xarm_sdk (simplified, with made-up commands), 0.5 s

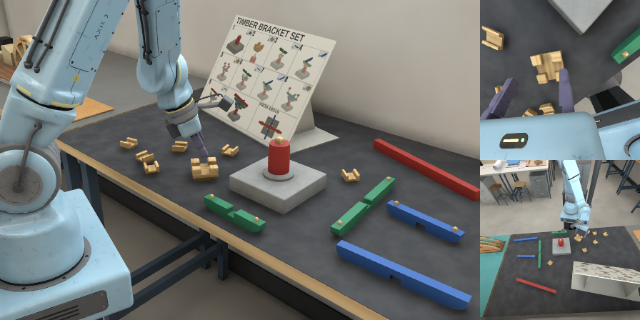R 426 115 898, 37 -12 -92, -34 -94 -1, 72. Base. Camera 14 -752 1352, 45 77 -45, 86 -50 0
arm.set_servo_cartesian([425.8, 114.8, 898.1, -179.4, -22.7, -20.2])
arm.set_gripper_position(850)
base.move(0.0, 0.0, 0.0)

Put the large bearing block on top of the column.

arm.set_servo_cartesian([423.8, 114.5, 896.2, -179.4, -22.3, -21.2])
base.move(0.0, 0.2, 0.0)
